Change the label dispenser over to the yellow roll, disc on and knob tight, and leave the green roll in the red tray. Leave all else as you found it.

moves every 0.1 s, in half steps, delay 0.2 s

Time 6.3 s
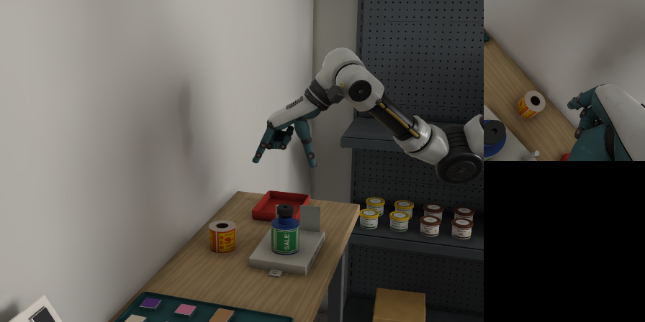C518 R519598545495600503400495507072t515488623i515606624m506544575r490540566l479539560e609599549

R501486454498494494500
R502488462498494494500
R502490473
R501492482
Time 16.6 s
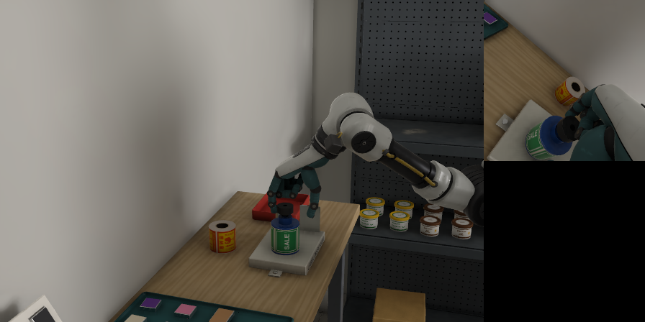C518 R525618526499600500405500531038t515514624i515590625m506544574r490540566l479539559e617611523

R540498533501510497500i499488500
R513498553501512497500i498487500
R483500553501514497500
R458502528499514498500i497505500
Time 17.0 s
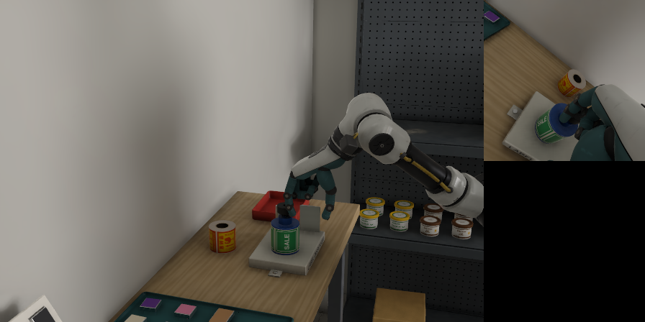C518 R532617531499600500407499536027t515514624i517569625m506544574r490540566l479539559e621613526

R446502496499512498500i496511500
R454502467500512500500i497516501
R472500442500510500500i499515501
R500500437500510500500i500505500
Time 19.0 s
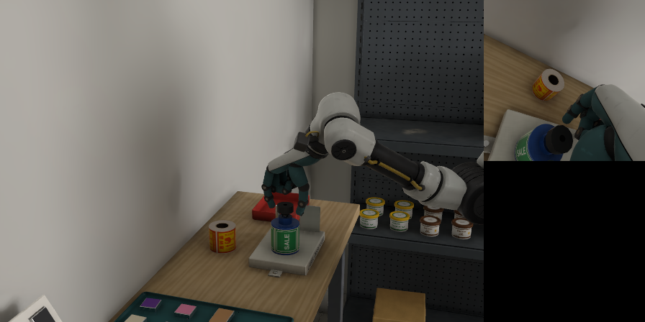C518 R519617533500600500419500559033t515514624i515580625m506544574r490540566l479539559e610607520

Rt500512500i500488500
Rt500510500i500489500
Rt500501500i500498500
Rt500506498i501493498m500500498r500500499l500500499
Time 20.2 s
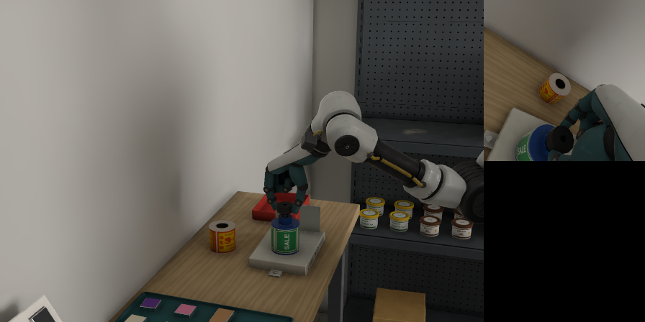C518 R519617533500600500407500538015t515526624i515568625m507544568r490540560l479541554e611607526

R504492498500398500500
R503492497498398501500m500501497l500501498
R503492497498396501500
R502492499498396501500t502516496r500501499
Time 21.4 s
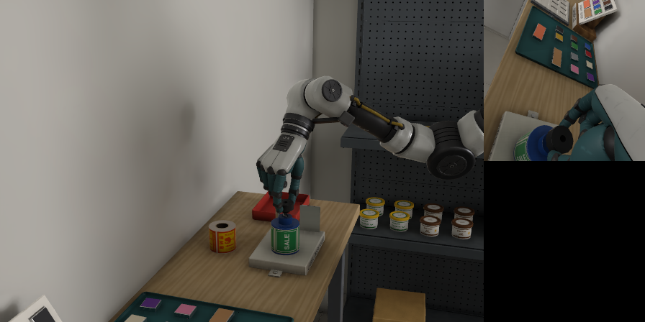C518 R519616533500600500439500421016t515526624i516568625m507545563r490542556l478542551e606595552

R501462497500518500500
R499450492500526500500
R496456484500534500500
R489474474500538500500
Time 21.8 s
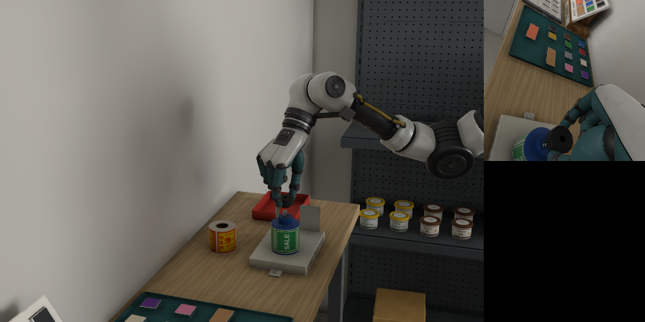C518 R519610533500600500431500428016t515525624i516568625m507545563r490542556l478542551e606595552

R483502464500540500500
R477526455502540499500t503516496r500501500
R474546448502540499500
R473554444500540500500
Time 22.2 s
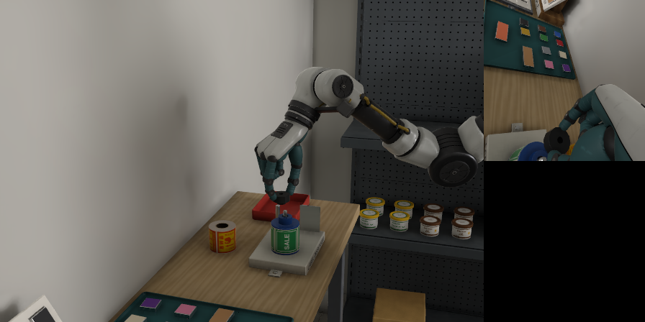C518 R516609527500600500415500448016t515525624i516568625m507545563r490542556l478542551e605598542

R473556444501540502500
R473558446501540502500
R474560448503542501500
R476562454503540501500
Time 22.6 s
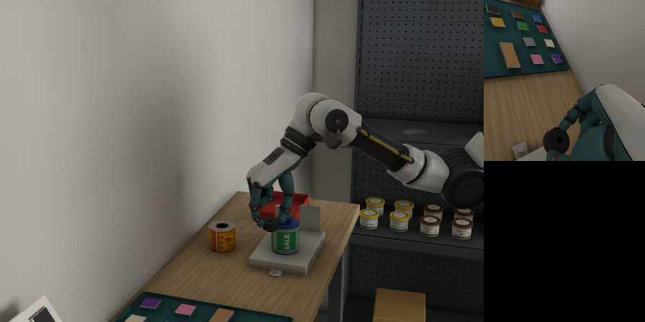C518 R510621517500600499404500472016t517525624i516568625m507545563r490543556l478542551e606603525

R480564463501540502500
R487564475501538502500
R494558485501532502500
R501544491500524500500
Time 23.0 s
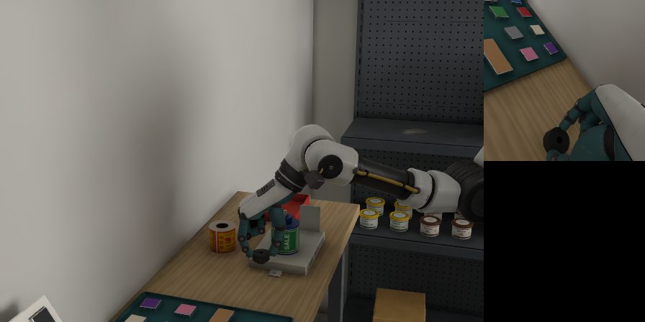C518 R505633510500600500400500499016t517525624i516568625m507545563r490543556l478542551e607604513

R503530497500514500500
R504522498
R503516501
hold
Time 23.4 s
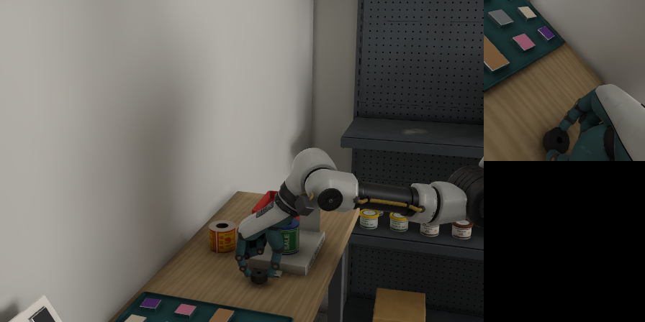C518 R505640509500600500401500510016t517525624i516567625m507545563r490543556l478542551e608604510

hold
hold
R504506498501504497500t500508498i500492498
R504502498501506497500t500501500i500500501
R504500498499508498500t500498500i500502500
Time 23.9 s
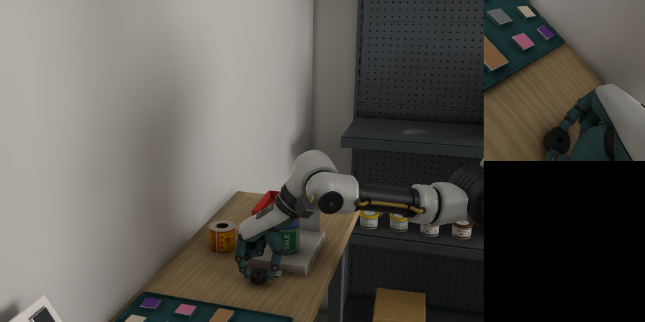C518 R505641509499600500401499511016t517525624i516567625m507545563r490543556l478542551e608604510

R504496500500508500500t501496500i501504500
R504478500498508501500t500489500i500510500m500499503r500499502l500499501
R504456500497508503500t499481500i500520500m500499507r500500504l501497503
R508434508488516507500t498485500i499516500m500498507r500499504l501498505
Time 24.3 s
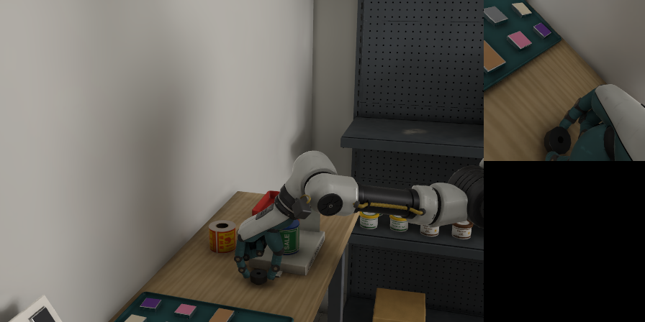C518 R505640509500600499401500516024t517520624i516573625m507545563r490543557l478541551e608604509

R516426517480524510500m500500506r500497504l500499503
R529430540475530513500m500500505r500498504l500500502
R543444558474532515500r500499505l500500502
R552454574474532515500
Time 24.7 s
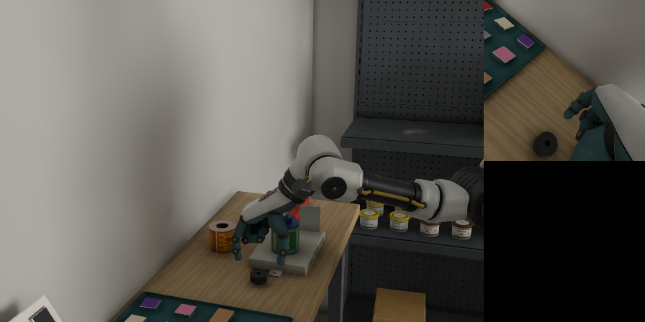C518 R506629511494599491404497528046t515505624i515588625m507543571r490540561l478539555e610606512

R556458577474532515500l501500502
R553462575474532515500l501500502
R551470570473532513500
R541486557473532513500
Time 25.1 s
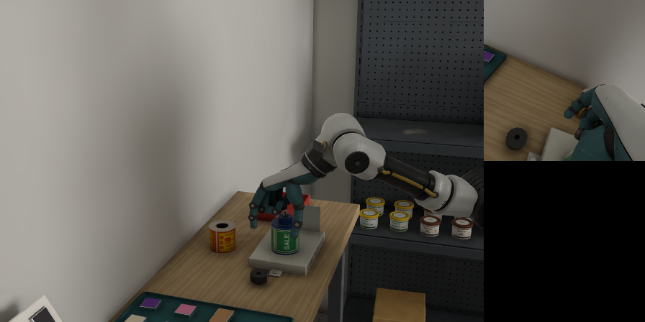C518 R515621524480595477413494548046t515505624i515589625m507543574r490540566l479539558e620612528

R529502540474532515500m500500501l500500501
R516526522474532515500
R503540507476530514500
R494544496480524510500
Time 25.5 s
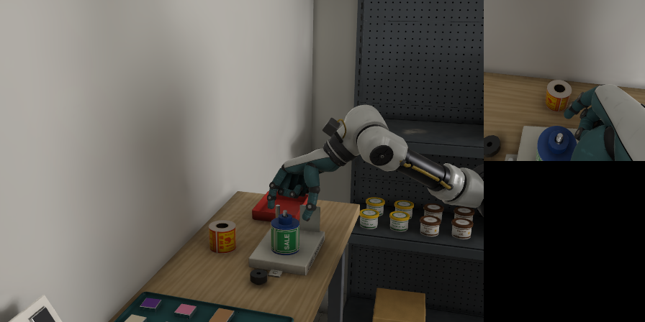C518 R522619534465587466426496567046t515505624i515589625m507543574r490540566l479539559e631615540

R492538490486516508500
R492520492493508505500
R498508494
hold
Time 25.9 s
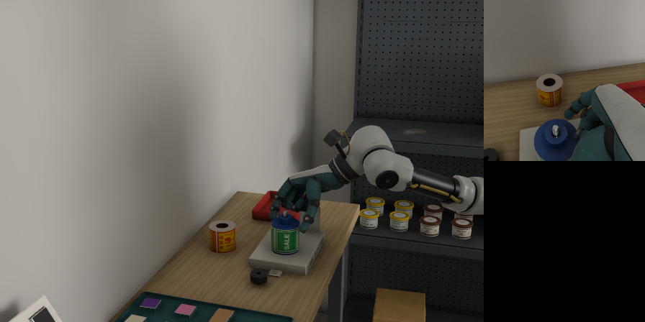C518 R521627534454580462436500577046t515505624i515589625m507543575r490540566l479539559e635617537

hold
hold
Rt500512500i500488500
hold
Rt500511500i500488500
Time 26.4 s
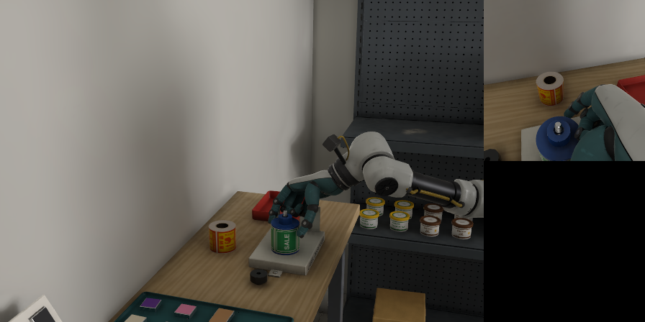C518 R520627533453580462437500577043t515507624i515586625m507543575r490540566l479539559e635617537

Rt500501500i500498500m500500499
Rt500507499i501492499m500500497r500500498l500501498
Rt501514498i502485498r500500497l501500497
R502486499500502500500t501515498i502484498m500500497l501501497
R502468499500504500500t502518498i502481497m500500497r500500497l501501498
R501442497500506500500m500500497r500500497l501501498
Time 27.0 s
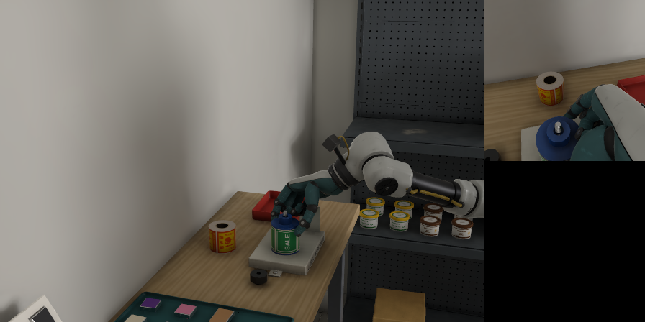C518 R520627533453580462437500577034t515513624i515580625m507543572r490540564l479539557e635617537

R501424497500508500500m500500497l500500498
R503412497500510500500m500500497r500500497l500500498
R503410497500510500500
R502418506500510500500t501519497m500500497r500501497l500501498
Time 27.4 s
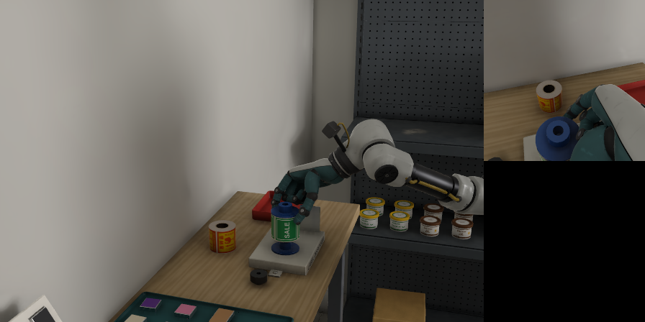C518 R520617533452580464440500580033t515513624i515579625m507543568r490540561l479540555e630615536

R501432523500510500500
R502460551500512500500
R503494581500512500500m500501498r500501498l500501498
R506520604500514500500
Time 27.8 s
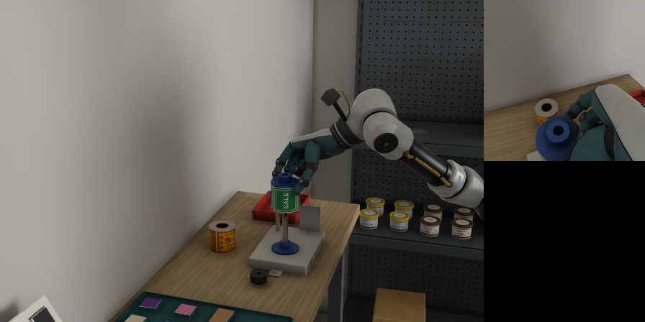C518 R520603536449580467446500584033t515513624i515579625m507543565r490541558l478541552e623612539

R506532614500514500500
R504532615500514500500m500501499r499502499
R504532613502514499500
R504532613502514499500
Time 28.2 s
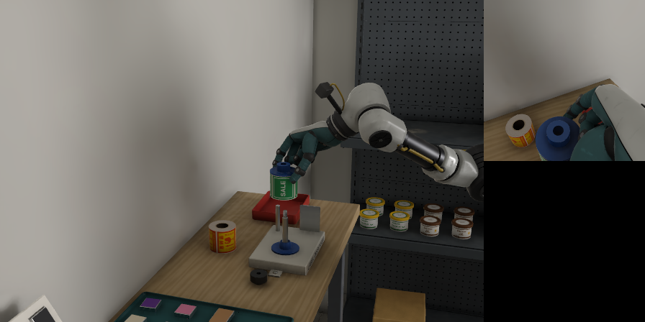C518 R521607556447580471453501589034t515513624i515579625m507544563r490542556l478542551e630605562

R504534615501516502500
R503536607501514502500
R504544594500514500500
R504548568500512500500
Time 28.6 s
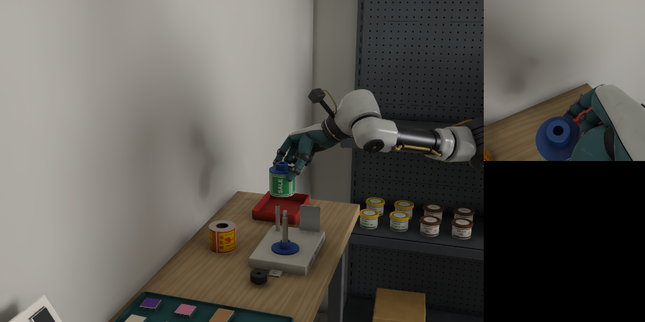C518 R521614579444580477462500593034t515513624i515579625m507545562r489543555l478542551e637594578

R504550535500510500500t502518498
R502536510
R499516498502504499500
hold
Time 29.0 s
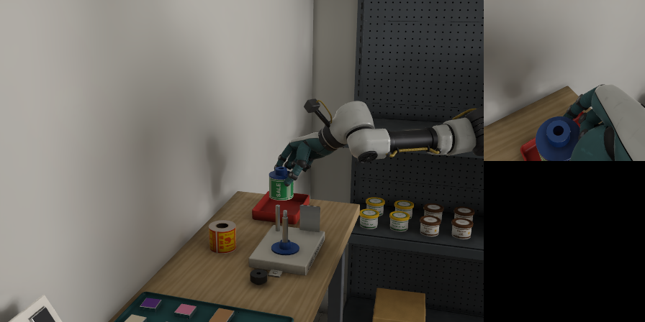C518 R522625591443580481469501595034t515513624i515579625m507545562r489543556l478542551e638595578

R501496497
hold
R502500499
R502510499
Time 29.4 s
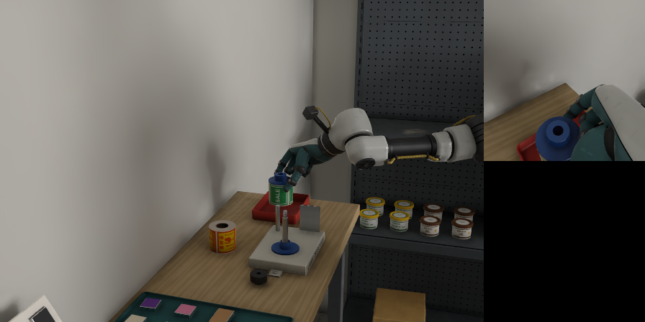C518 R522625591443580482470500595034t515513624i515579625m507545562r489543556l478542551e638596577

R501522497
R501528497
R501524497
R501520497
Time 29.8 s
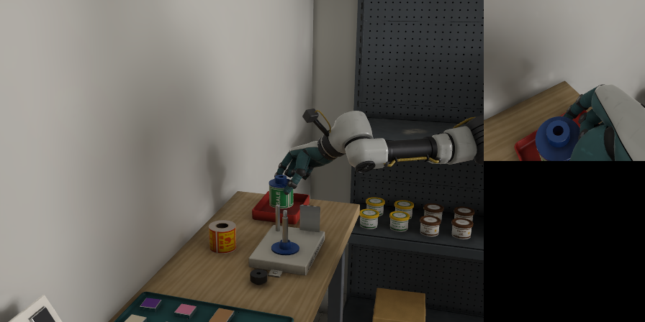C518 R522629591443580482470500595034t515513624i515579625m507545562r489543556l478542551e638598575

R501514497
hold
hold
R502498499
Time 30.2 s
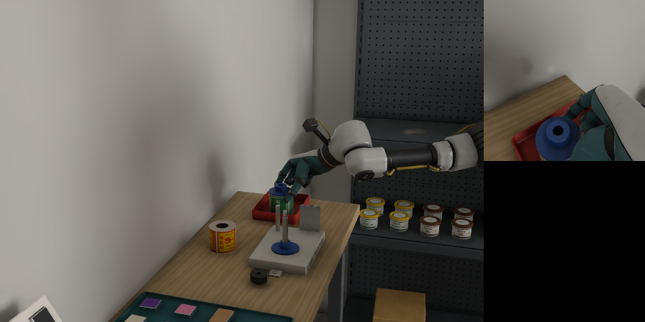C518 R522633591443580482470500595034t515513624i515579625m507545562r489543556l478542551e638599573

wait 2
R501498497500498500500t501509499i500491499
R501498497500494500500t499500500i500499500
R501498497500490500500t500498500i500502500
R502494499500490500500t500496500i501504500
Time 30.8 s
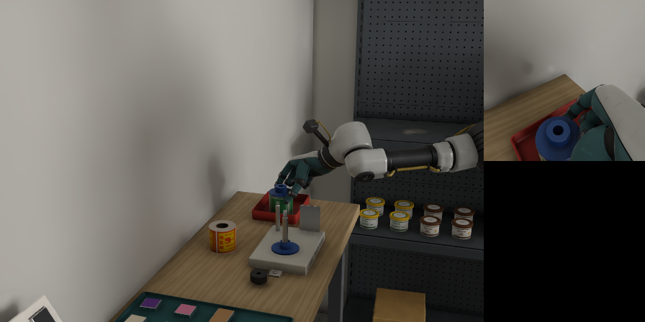C518 R522633591443580481468500595035t516512624i515580625m507545562r489543556l478542551e638599574

R505478502500492500500t500491500i500510500m500499503r500499502l500499501
R508456503i500509500m500499506r501496503l501497503
R506438493499494503500r500499505l500499504
R495434478499490503500t500499500i500501500m500500506r500499504l501499503
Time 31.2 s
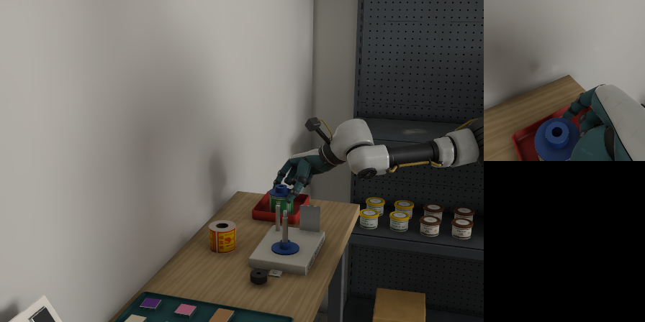C518 R522630591444580478464500593047t515504625i515589625m507544565r490541557l478541552e640595578

R472452453499488503500m500500506r500500506l501499506
R448474426499486503500m500499505r500499505
R430492404497486503500r500500504
R424496395499484503500r500500502
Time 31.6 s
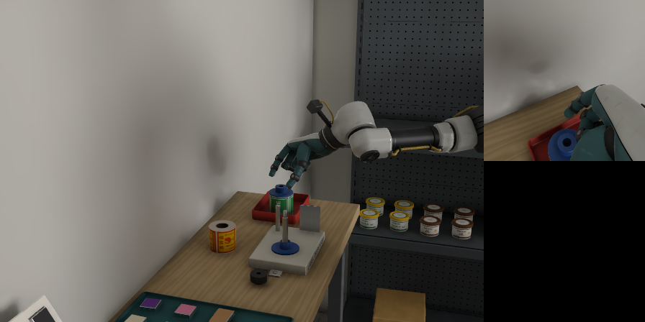C518 R518621584444579473457500590049t515503625i515590625m507544573r490540564l479539558e636595577

R423498393499484503500
R425498397500484504500
R430500405498486505500
R439504417499488503500
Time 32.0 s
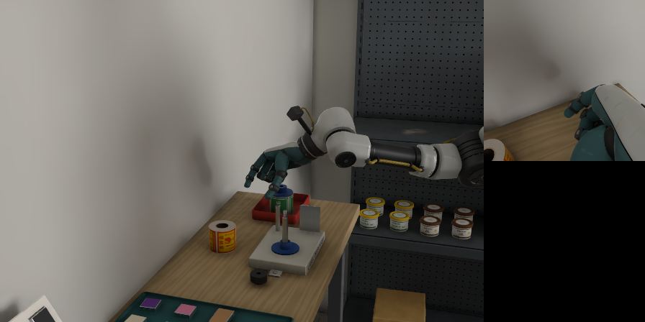C518 R503621564446577467448500585049t515503625i515590625m507543574r490540566l479539559e621604555

R461518443499490503500
R480526467499492503500
R496524491
R501506497
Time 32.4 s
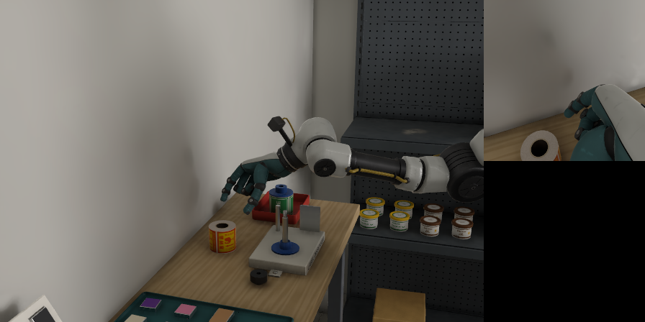C518 R494625552448576462442500581049t515503625i515590625m507543574r490540566l479539559e613605543

hold
hold
hold
R494510492t500502500i500497500
R486522486t500508500i500491500m500500499r500500499l500501499
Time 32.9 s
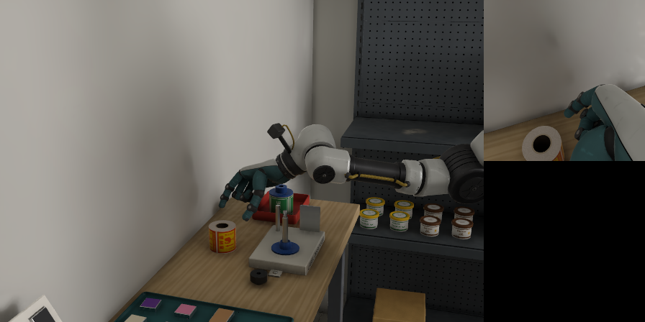C518 R494626552447576462441500581049t515503625i515590625m507543574r490540566l479539559e613605542

R478532479t500503500i500497500m499500500r500500499l500501500
R476532478t500510500i500491500m500500498r500500498l500500499
R479528481t500498500i500504500m500500501r500500501l500500501
R486522486
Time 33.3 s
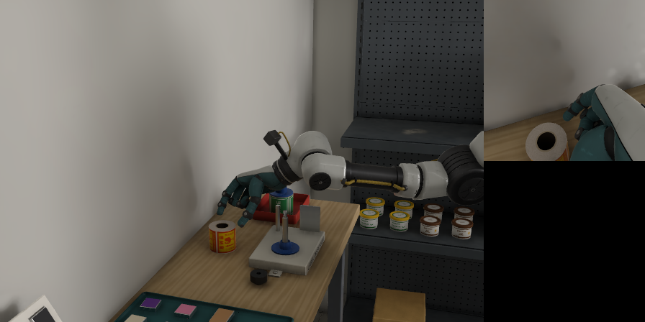C518 R490632549448576462441500581039t515509625i515584625m506543573r490540565l479539559e610604538

R495510493
hold
hold
hold
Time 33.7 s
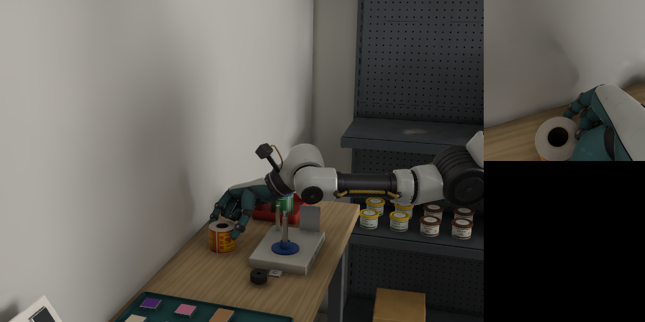C518 R487635548447576462441500581044t515506625i515588625m506543574r490540566l478539560e608603535

hold
R501496497t500511500i500488500
hold
Rt500510500i500489500
Rt500501500i500498500
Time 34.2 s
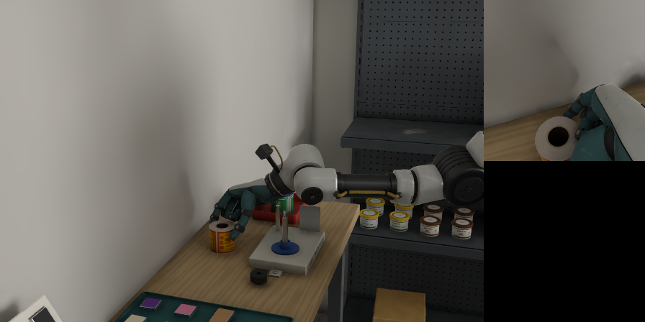C518 R487635547447576462441500581035t515512625i515581626m506543574r490540566l478539560e608603535

Rt501508499i501491499m500500498r500500498l501500498
Rt501515498i501485498m500500497r500500497
R504486498t501517498i501484498m500500497r500500497l501500497
R504470498t501519497i502482497m500500497r500500497
R506448498500498500500i502481497m500500497r500500497l501500498
R511432495m500500497r500500497l500500498
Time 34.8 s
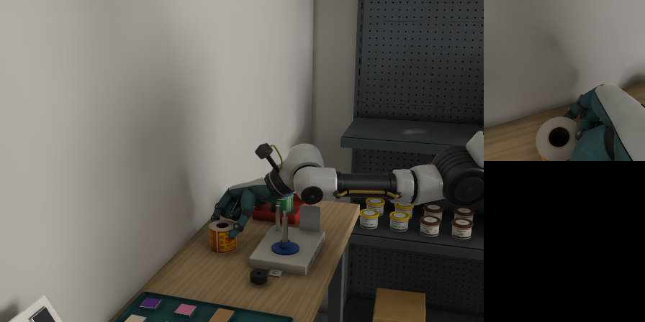C518 R487633547447576462441500581034t515513624i515580625m506543571r490540563l479539557e608603535

R526420489m500500497r500500497l500500498
R546420481500498500500
R568424470500496500500m500500497r500501497l500501498
R582430464500496500500
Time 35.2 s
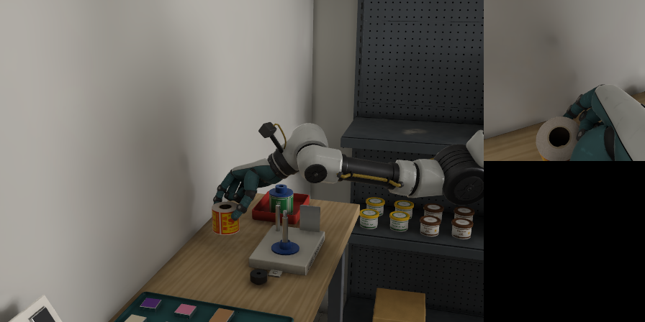C518 R492620546448576461440500580034t515513624i515580625m506543567r490540560l479540554e610604538

R592434460500496500500m500500497l500501498
R593436459500496500500
R588444461500496500500m500501498r499501499l500501499
R579456465500496500500
